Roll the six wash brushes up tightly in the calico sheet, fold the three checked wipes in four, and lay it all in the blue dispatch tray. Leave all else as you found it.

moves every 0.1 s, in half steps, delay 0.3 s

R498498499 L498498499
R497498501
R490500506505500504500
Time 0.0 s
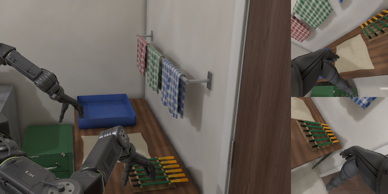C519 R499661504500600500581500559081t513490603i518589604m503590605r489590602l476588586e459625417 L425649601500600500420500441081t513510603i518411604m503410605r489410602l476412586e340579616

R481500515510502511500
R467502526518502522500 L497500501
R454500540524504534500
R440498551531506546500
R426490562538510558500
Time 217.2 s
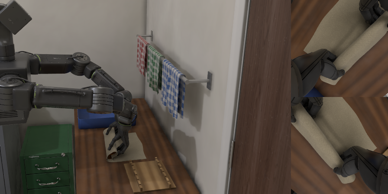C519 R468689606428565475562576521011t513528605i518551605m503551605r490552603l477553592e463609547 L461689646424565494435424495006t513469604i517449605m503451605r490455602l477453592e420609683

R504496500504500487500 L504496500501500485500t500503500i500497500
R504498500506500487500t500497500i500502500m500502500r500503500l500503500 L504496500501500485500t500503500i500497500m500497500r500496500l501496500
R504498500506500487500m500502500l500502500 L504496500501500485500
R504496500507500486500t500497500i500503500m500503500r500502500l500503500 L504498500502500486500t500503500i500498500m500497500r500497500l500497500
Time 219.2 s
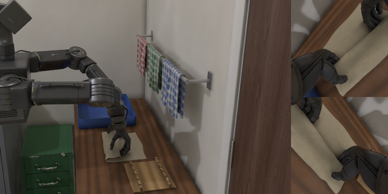C519 R473689607455588485583547529036t512515605i518564606m503564605r489564602l477566592e464600542 L466689648453588496412452492037t512486604i518436605m503436605r490436602l477434592e415603690

R495498497501500498500t501498500i500501500m500502500r500502500l500501500 L496498498499500497500t500503500i500497500m500497500r500497500l500497500
R492498498501500494500t501495500i500504500m500504500r500504500l500504500 L492496498501500494500t500504500i500496500m500496500r500496500l500496500
R488498497502500492500t500498500i500501500m500501500r500501500l500501500 L490496497500500491500t500502500i500498500m500498500r500497500l500498500
R486498498503500490500t500494500i500506500m500505500r500506500l500506500 L486496498502500487500t501506500i500494500m500494500r500494500l501496500
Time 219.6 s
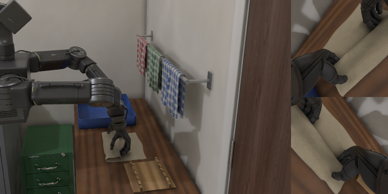C519 R473689607456588485584547529037t512515605i518564606m503564605r489564602l477566592e464599542 L466689648453588496412453492037t512486604i518436605m503436605r490436602l477434592e415604690

R485496495503500488500t500498500i500502500m500502500r500502500l500502500 L486496498501500485500t501502500i500498500m500498500r500498500l500498500e490490511
R485498495505500485500t500493500i500507500m500507500r500507500l501504500e500494496 L484498497501500485500t500507500i500493500m500493500r500493500l501496500e488492512
R484498497506500483500t500498500i500502500m500502500r500502500l500501499e500492496 L484498497502500483500t500502500i500498500m500498500r500498500l500498500
R482500496507500481500t500493500i500506500m500507500r500507500l500504499e500496500 L482500496502500481500t500507500i500494500m500494500r500493500l500496499
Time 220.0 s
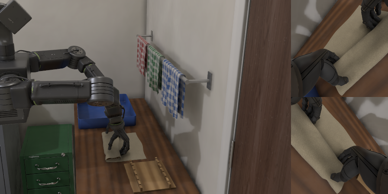C519 R472689607460590486586543529046t513510605i518569606m503568606r489569602l476572592e464598542 L465689647458591497410457492048t513491604i518430605m503430605r489430603l477429592e413603692

R482502496508500479500t500497500i500503500m500503500r500503500e501506494 L482500496502500477500t500502500i500498500m500498500r500498500
R482504496508500475500t500492500i500508500m500508500r500508500l500508498 L482504496501500474500t500507500i500494500m500493500r500494499l500493497
R483506494509500473500t500496500i500504500m500504500r500503500l500504499 L482506496502500472500t500502500i500498500m500498500r500498499l500497499
R485506495509500473500t500495500i500505500m500505500r500505500l500504498 L485508495502500472500t500505500i500495500m500495500r500495500l500495498
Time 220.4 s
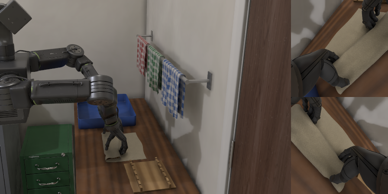C519 R470689607469594489589533530057t512505605i518574606m503574606r489575603l477575591e464597541 L463689647467594498406467492058t513496604i518425605m503425605r489424603l477425592e411602694

R487508496510500474500i500502500 L487508496503500470500i500498500m500498500r500498500l500498499
R490508497510500474500 L491508496501500470500i500498500m500498500r500498500
R493508497510500474500r500500499 L492508498500500471500
R493508497509500473500t500504500i500499500m500499499r500495500l500496502 L494508499501500474500
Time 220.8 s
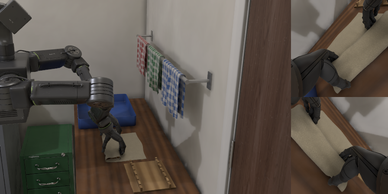C519 R468690606483598494593518532070t512499605i518581606m503580606r489581603l477580589e464599540 L461690647482598499402482491068t512501604i518420605m503420605r489420602l477419589e407604697

R495508497507500477500t500500499r500499500l500500501 L494508499502500477500
R494506499506500483500t500504500i500498500m500499500r500496500l500497502 L495504497502500481500
R496504498505500489500t500498500i500500499m500501501r500502500l500501499 L496504498502500487500
R498502499503500493500m500501500l500502499
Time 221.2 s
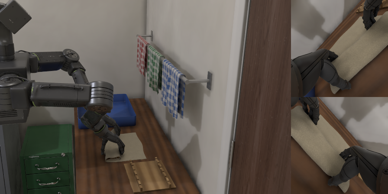C519 R468692606498600499595502532068t513500605i518581606m503580605r489579602l476580590e464602540 L461692647498600500400498491071t512503604i518419605m503419605r489419602l477421590e403609700

Ri500501500e500500504 L499500497500500496500
hold
hold
hold
